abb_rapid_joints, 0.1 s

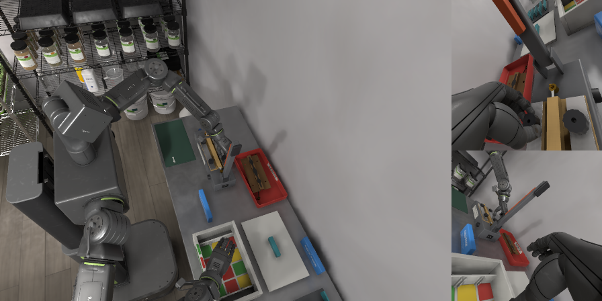R joints 118 118 -118 126 125 -47 -54, 365 -341 1041, 31 33 -89, 61 65 45, 81, tips 13 -11 103, 18 89 104, 3 89 105, -11 90 102, -24 88 86. L joints 103 36 -125 95 101 -25 -3, 549 90 934, -1 1 -100, -56 83 1, 15, tips 17 -27 104, 20 -55 105, 5 -54 104, -8 -34 48, -18 -34 43. Torso joints 746. Base. Camera 232 -575 1978, 26 54 -80, 93 -35 7
T_ROB_R: MoveAbsJ [117.8,118.2,-117.9,125.8,124.8,-47.3,-54.3], vmax, fine, tool0;
T_ROB_R: g_MoveTo 80.6;
T_ROB_R: Set_thumb [13.0,-10.7,103.2];
T_ROB_R: Set_index [18.2,89.4,104.1];
T_ROB_R: Set_middle [3.1,89.2,105.4];
T_ROB_R: Set_ring [-10.8,90.3,102.1];
T_ROB_R: Set_little [-23.6,87.6,85.9];
T_ROB_L: MoveAbsJ [102.5,35.7,-125.2,95.4,100.7,-25.4,-3.4], vmax, fine, tool0;
T_ROB_L: g_MoveTo 15.0;
T_ROB_L: Set_thumb [17.0,-26.6,103.7];
T_ROB_L: Set_index [20.0,-54.7,104.6];
T_ROB_L: Set_middle [4.5,-53.7,104.5];
T_ROB_L: Set_ring [-8.2,-34.4,47.9];
T_ROB_L: Set_little [-18.1,-34.4,43.0];
Set_torso [746.4];
Set_base [0.0,0.0,0.0];

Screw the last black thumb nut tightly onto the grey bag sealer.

T_ROB_R: MoveAbsJ [117.8,118.1,-118.0,125.8,124.9,-47.3,-54.4], vmax, fine, tool0;
T_ROB_R: Set_thumb [13.1,-10.3,103.6];
T_ROB_R: Set_index [18.1,89.4,104.1];
T_ROB_R: Set_middle [3.2,89.4,105.4];
T_ROB_R: Set_ring [-10.8,90.4,102.1];
T_ROB_R: Set_little [-23.5,87.8,86.0];
T_ROB_L: MoveAbsJ [90.5,36.8,-108.3,84.2,120.0,-43.5,-48.1], vmax, fine, tool0;
T_ROB_L: g_MoveTo 0.3;
T_ROB_L: Set_thumb [14.0,-56.5,88.7];
T_ROB_L: Set_index [18.0,-38.7,98.6];
T_ROB_L: Set_middle [4.6,-39.1,97.4];
T_ROB_L: Set_ring [-8.2,-35.3,46.9];
T_ROB_L: Set_little [-18.1,-35.4,43.0];
